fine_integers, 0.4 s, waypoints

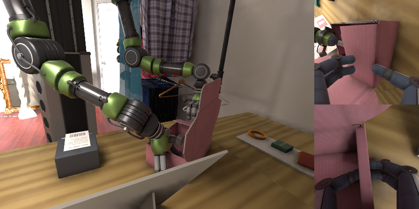R 580 -14 808, 48 0 -87, 2 -100 1, 4, tips 0 -9 128, 12 11 131, -12 12 131. L 534 208 894, 12 -71 -69, 8 71 -70, 30, tips 0 18 124, 12 -29 130, -12 -29 130. Base. Camera 755 -369 1174, -55 77 -32, 80 60 4
58017,-1364,80845,30406,363,7860,363,0,-929,12797,1152,1131,13051,-1151,1156,13088,53366,20792,89423,404,27638,-11525,2999,0,1828,12353,1152,-2903,13047,-1151,-2859,13047,0,0,0

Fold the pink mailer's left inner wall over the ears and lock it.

57907,-1299,80132,30291,406,8301,0,0,171,12034,1152,40,12452,-1151,-31,12464,53066,20478,88239,376,27621,-11793,5964,0,5584,13274,1152,-2934,13057,-1152,-2860,13026,-2,25,1
